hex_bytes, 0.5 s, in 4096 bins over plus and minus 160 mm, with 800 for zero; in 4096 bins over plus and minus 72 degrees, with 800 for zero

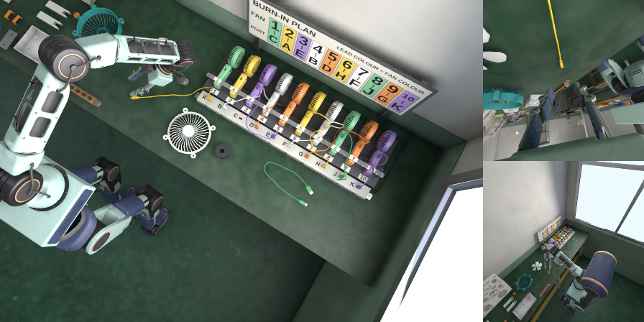R -407 1123 516, -75 65 -7, 14 5 -99, 49. Base. Camera 1232, -1 98 20, 100 1 0

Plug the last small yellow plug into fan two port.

8EB81794E80176E85BA54800800800
